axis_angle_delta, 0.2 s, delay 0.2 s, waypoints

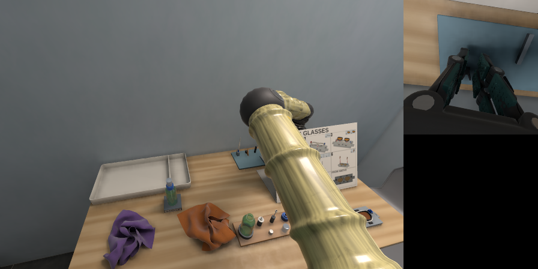R 922 -407 52, 5 1 -100, -14 99 1, 18. Base. Camera 138 7 676, 81 7 -59, 9 -100 0

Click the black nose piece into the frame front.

position: 0.1 0.0 -1.9; rotation: -0.18 -0.94 0.28 0.2
base: 0.0 0.0 0.0
